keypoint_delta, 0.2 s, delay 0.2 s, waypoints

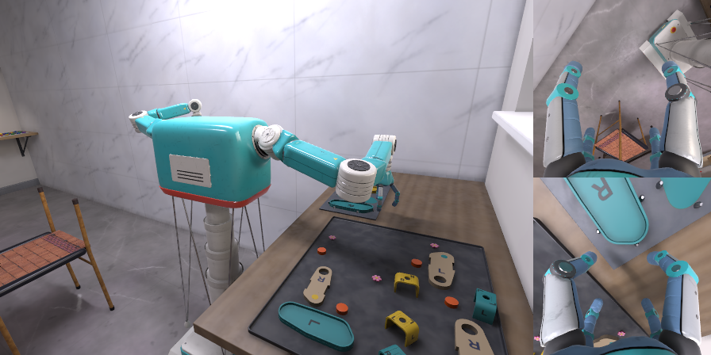R 391 438 933, 0 100 1, 94 0 -33, 90, tips 0 -52 123, 52 0 123, 0 52 123, -52 0 123. L -389 321 1536, 0 100 0, 87 0 -49, 126, tips 0 73 123, 73 0 123, 0 -73 123, -73 0 123. Base. Camera 509, -2 33 94, 100 5 0

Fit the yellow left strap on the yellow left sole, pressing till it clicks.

R482500435498500510498501487t500500500i501500500m500500500r500500500 L500500500500500501500500501 B500500500
